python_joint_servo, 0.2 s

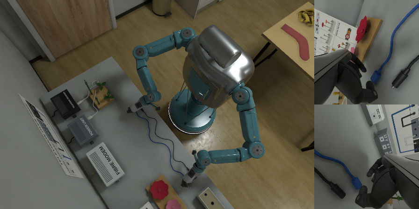R joints 89 24 -96 99 34 -96 72, 569 -151 830, 1 -43 -90, 100 -5 3, 16, tips 17 25 106, 17 69 108, 6 43 74. L joints 55 64 -53 103 29 -68 34, 569 443 826, 3 42 -91, -100 0 -4, 16, tips 17 -25 107, 17 -69 108, 6 -43 74. Torso joints 226. Base. Camera 819 313 2182, -27 -27 -93, -80 60 6
right.servo_j([1.555, 0.417, -1.674, 1.725, 0.596, -1.681, 1.264])
right.gripper.move(0.016)
right.move_thumb(0.017, 0.025, 0.106)
right.move_index(0.017, 0.069, 0.108)
right.move_middle(0.006, 0.043, 0.074)
left.servo_j([0.958, 1.119, -0.924, 1.793, 0.499, -1.187, 0.585])
left.gripper.move(0.016)
left.move_thumb(0.017, -0.025, 0.107)
left.move_index(0.017, -0.069, 0.108)
left.move_middle(0.006, -0.043, 0.074)
torso.move(0.226)
base.move(0.000, 0.000, 0.000)

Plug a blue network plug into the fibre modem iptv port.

right.servo_j([1.508, 0.400, -1.697, 1.680, 0.554, -1.647, 1.288])
right.move_thumb(0.018, 0.025, 0.106)
left.servo_j([0.922, 1.101, -0.937, 1.761, 0.455, -1.142, 0.611])
left.move_middle(0.006, -0.044, 0.074)
